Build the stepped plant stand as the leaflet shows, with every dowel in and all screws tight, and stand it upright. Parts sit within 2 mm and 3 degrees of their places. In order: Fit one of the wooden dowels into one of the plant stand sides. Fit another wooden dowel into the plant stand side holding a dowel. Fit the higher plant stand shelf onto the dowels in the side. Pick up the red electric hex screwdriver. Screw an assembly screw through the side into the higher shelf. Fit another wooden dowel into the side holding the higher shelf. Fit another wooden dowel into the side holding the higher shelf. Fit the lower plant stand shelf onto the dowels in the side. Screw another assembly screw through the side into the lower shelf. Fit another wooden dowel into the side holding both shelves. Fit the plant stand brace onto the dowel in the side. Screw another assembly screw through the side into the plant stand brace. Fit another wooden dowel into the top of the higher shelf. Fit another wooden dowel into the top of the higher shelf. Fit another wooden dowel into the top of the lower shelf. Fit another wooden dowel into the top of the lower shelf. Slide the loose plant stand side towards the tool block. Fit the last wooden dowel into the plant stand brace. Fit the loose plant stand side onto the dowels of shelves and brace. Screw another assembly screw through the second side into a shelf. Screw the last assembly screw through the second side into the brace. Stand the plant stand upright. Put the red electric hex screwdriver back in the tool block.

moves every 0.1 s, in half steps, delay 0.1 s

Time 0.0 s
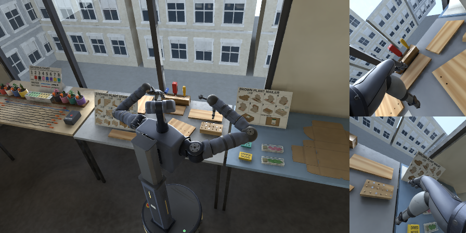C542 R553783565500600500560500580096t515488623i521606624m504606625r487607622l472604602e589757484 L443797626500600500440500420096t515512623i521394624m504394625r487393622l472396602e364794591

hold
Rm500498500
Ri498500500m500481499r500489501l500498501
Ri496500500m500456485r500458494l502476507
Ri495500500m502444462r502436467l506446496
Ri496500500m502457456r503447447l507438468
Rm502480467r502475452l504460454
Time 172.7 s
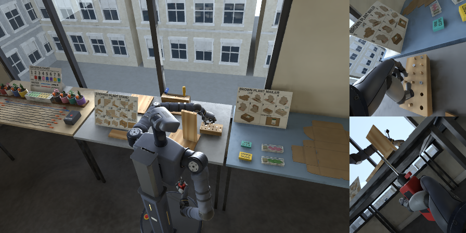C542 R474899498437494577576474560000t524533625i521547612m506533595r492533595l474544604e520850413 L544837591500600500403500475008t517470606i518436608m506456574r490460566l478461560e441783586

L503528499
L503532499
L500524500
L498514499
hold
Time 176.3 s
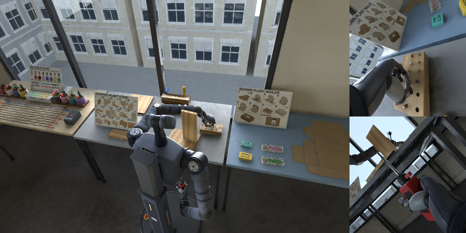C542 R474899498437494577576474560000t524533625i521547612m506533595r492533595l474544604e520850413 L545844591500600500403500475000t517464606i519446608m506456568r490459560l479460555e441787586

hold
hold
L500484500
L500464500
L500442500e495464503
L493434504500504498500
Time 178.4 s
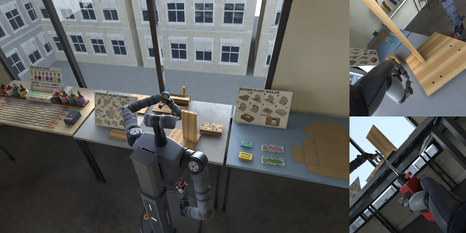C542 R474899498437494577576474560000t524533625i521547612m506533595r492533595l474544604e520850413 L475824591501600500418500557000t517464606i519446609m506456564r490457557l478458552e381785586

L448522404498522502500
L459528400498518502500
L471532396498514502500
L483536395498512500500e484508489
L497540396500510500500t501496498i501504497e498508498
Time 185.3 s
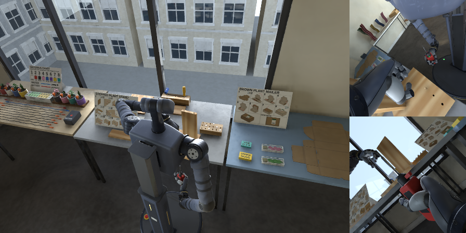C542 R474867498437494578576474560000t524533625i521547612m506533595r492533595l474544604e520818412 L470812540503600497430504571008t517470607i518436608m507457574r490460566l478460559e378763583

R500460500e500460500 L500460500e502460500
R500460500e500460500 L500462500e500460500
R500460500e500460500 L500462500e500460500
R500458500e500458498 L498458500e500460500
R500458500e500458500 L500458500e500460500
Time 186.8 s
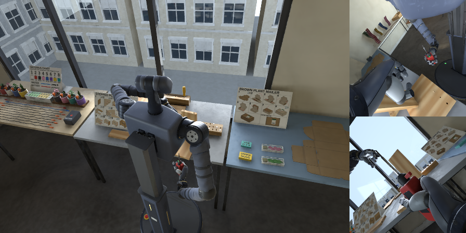C542 R474833498437494578576474560000t524533625i521547612m506533595r492533595l474544604e520784412 L470778540503600497430504571008t517470607i518436608m507457574r490460566l478460559e378729583

R500458500e500458500 L500458500e502458500
R500458498e498458500 L500458500e502458502
R500460500e498458500 L500462500e502460500
R500468500e495462505 L500468500e502462500
R500476500e497470507 L500476500e502470500
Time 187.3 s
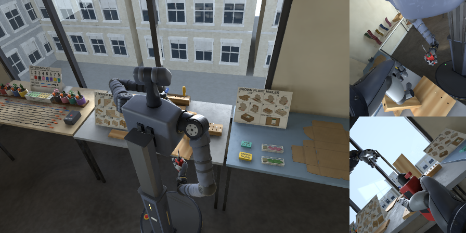C542 R474822498437494578576474560000t524533625i521547612m506533595r492533595l474544604e520773413 L470767540503600497430504571008t517470607i518436608m507457574r490460566l478460559e378718583

R500482500e498482502 L500484500e502482500
L500492500
hold
hold
hold
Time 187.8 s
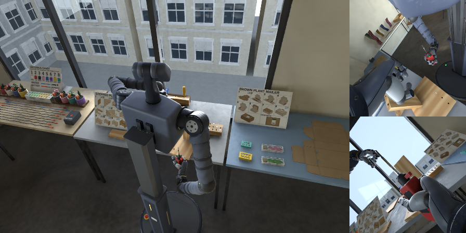C542 R474820498437494577576474560000t524533625i521547612m506533595r492533595l474544604e520771413 L470765540503600497430504571008t517470607i518436608m507457574r490460566l478460559e378716583

B502500498
B511500488
R500498500 B527499473
L508502506498502502500 B541499463
B550499458
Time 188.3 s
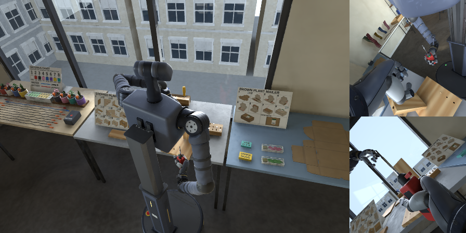C542 R481819503444494583581473552000t524533625i521547612m506533595r492533595l474544604e520770416 L481764545503600497437504578008t518470607i518436608m507457574r490460566l478460559e395716597

B553499453
L503500501 B549499455
B538500464
B523500478
hold
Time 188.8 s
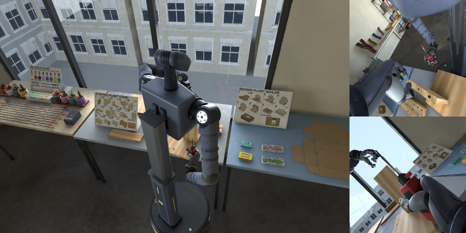C542 R502820518457494590588474540000t524533625i521547612m506533595r492533595l474544604e525770425 L508765560501600496450504586008t517470607i518436608m507457574r490460566l478460559e428716623

L489496494
hold
hold
L505500502
hold
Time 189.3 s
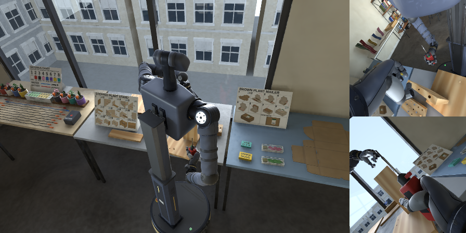C542 R500820518457494590588474540000t524533625i521547612m506533595r492533595l474544604e525770425 L506764560502600496449504586008t517470607i518436608m507457574r490460566l478460559e428716623

hold
hold
hold
hold
L531502519501498502500
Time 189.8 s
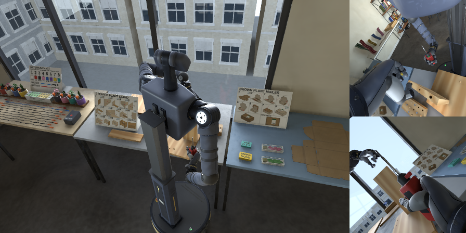C542 R500820517457494590588474540000t524533625i521547612m506533595r492533595l474544604e525770425 L507764559502600496450504586008t517470607i518436608m507457574r490460566l478460559e428716623

L559508536500494504500
L573526543500492504500
L571546544501490502500
L562566537503490501500
L550580532503490501500
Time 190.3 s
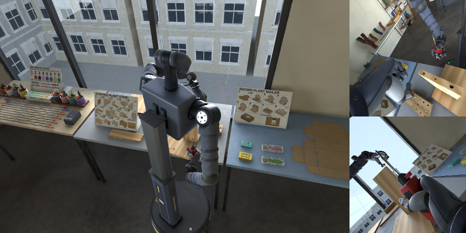C542 R501820518457494590588474540000t524533625i521547612m506533595r492533595l474544604e525770425 L524774570499600497443502582008t518470607i518436608m507457574r490460566l478460559e440721623

L542588524503490501500e532534489
L541592521502490499500e530534488
L540594519502492499500
L536594516502492499500
L535594512504492498500
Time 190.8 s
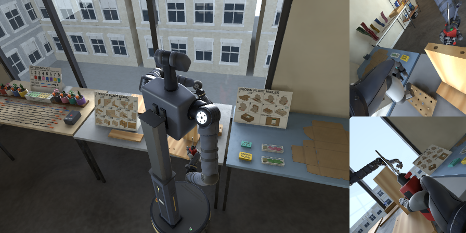C542 R501820518457494590588474540000t524533625i521547612m506533595r492533595l474544604e525771425 L535798576498600498437500577008t518470607i518436608m507457574r490460566l478460559e449732619

L535596512503494496500
L535596512501494497500
L535594512502492499500e538542469
L536594512504494498500e543542464
L536592512503494496500e542546458
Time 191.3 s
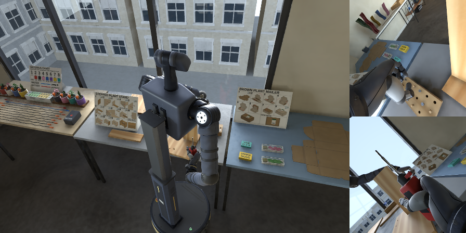C542 R500820518457494590588474540000t524533625i521547612m506533595r492533595l474544604e525771425 L545824579499600499432500574008t518470607i518436608m507457574r490460566l478460559e460744611

L531578510
L523560507502496499500
L512534503
hold
hold
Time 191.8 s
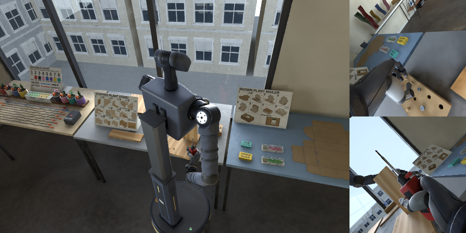C542 R501820517457494590588474540000t524533625i521547612m506533595r492533595l474544604e525771425 L550838581499600500430500572008t518470607i518436608m507457574r490460566l478460559e466752603

L500498500
hold
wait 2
L501514502
L499528503
L498532501
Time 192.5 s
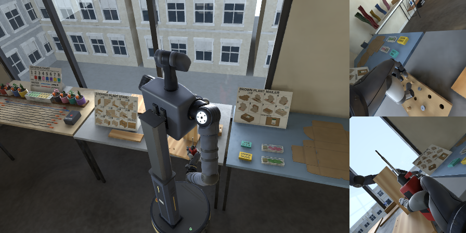C542 R500820518457494590588474540000t524533625i521547612m506533595r492533595l474544604e525771425 L550839581499600500430500572008t518470607i518436608m507457574r490460566l478460559e467753601

L498526501
L500514500
hold
L500500500
hold
Lt500496500i501505500
Lt500495500i501506500
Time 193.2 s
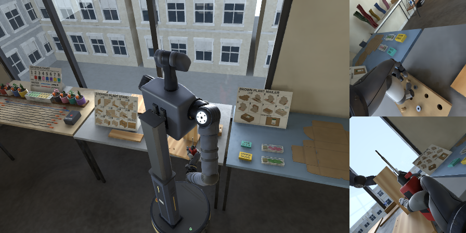C542 R500820518457494590588474540000t524533625i521547612m506533595r492533595l474544604e525771425 L550844581500600500430500572008t518470607i518436608m507457574r490460566l478460559e468755599

hold
Lt500497500i500506500
Li500506500
Li501506499
Lt500501500i500501499
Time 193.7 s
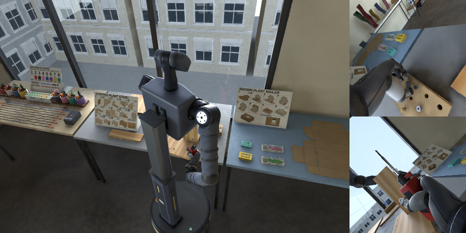C542 R501820517457494590588474540000t524533625i521547612m506533595r492533595l474544604e525771425 L550844581500600500430500572000t517465607i519445609m507457574r490460566l478460559e468755599

Lt500499498i500502498
Lt501497497i501503497m500500497r500500497l500500498
Ll501500497
Lt501496498i501505498m500500497r500500497
Lt500498499i500503499m500500497r500500497l501499498
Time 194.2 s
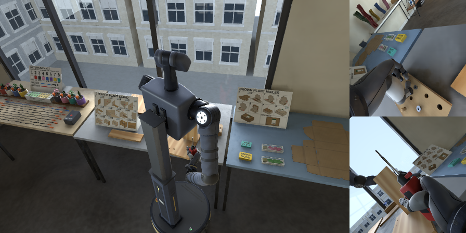C542 R501820518457494590588474540000t524533625i521547612m506533595r492533595l474544604e525771425 L550844581500600500430500572000t518465606i519446608m507457571r490460563l479460557e468755599

Lt500498500m500500497r500500497l500500498
Lr500499498
Ll500500499
Lt500498499
L500496500
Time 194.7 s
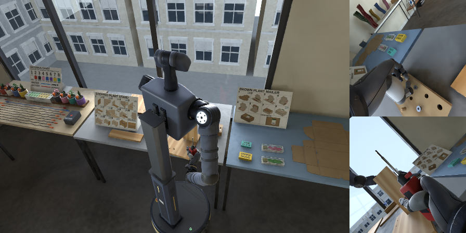C542 R501820517457494590588474540000t524533625i521547612m506533595r492533595l474544604e525771425 L550844581500600500430500572000t518465606i519447608m507457568r490459560l479460555e468755599

L500484500
L500470500
L500460500
L500454500e489474527
L500452500e489472527
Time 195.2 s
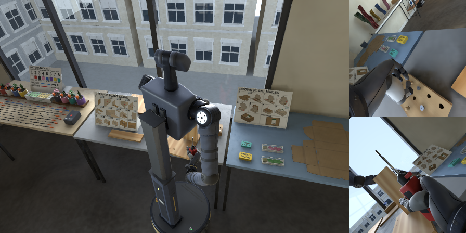C542 R501820517457494590588474540000t524533625i521547612m506533595r492533595l474544604e525771425 L550837581500600500430500572000t518465606i519447608m507457568r490459560l479460555e466751604

L500456500e491476522
L499476498e494486511
hold
L500500500
hold
